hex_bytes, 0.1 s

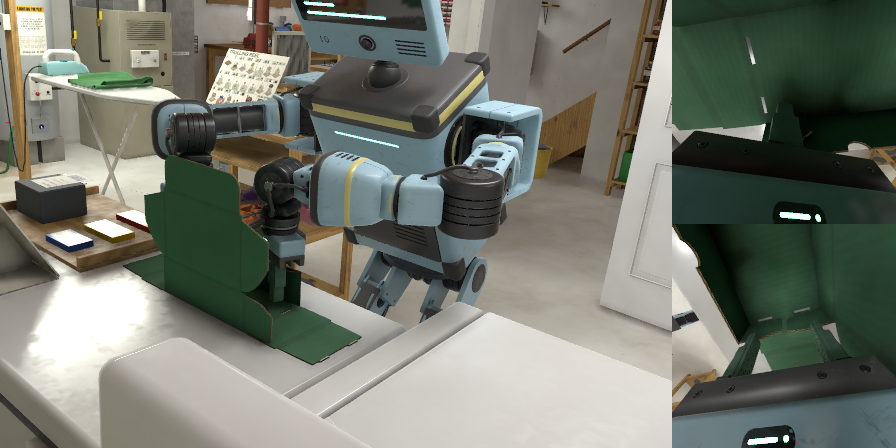R -236 440 1113, 0 100 -2, -65 -1 -76, 71. L -73 492 1027, 0 100 1, -49 -1 87, 0. Base. Camera 517, 2 33 94, 100 -7 0

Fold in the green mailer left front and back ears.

80080080080080080058D80075E8088087FD731FF4800800800
